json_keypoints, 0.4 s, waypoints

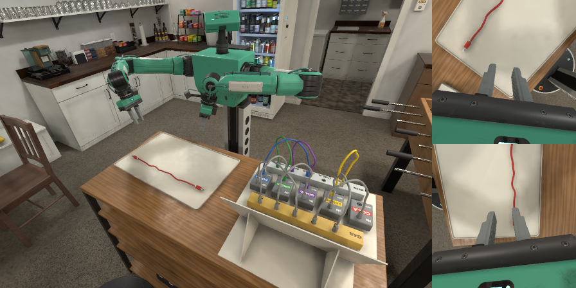R 627 -137 270, -3 27 -96, 99 12 0, 27. L 525 184 272, 14 -24 -96, -86 -50 0, 27. Base. Camera 1192 740 775, -66 -48 -57, -56 83 -5
{"right": {"points": [631.2, -168.7, 385.2, 604.0, -139.6, 269.7, 650.3, -134.1, 269.6]}, "left": {"points": [507.8, 212.2, 387.4, 504.6, 172.3, 272.0, 544.9, 195.6, 272.2]}, "base": [0.0, 0.0, 0.000]}

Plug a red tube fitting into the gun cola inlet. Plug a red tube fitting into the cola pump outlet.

{"right": {"points": [640.4, -151.0, 317.2, 617.7, -175.0, 199.3, 666.5, -171.7, 199.4]}, "left": {"points": [576.2, 183.8, 319.3, 546.2, 196.1, 201.2, 592.5, 211.9, 201.3]}}
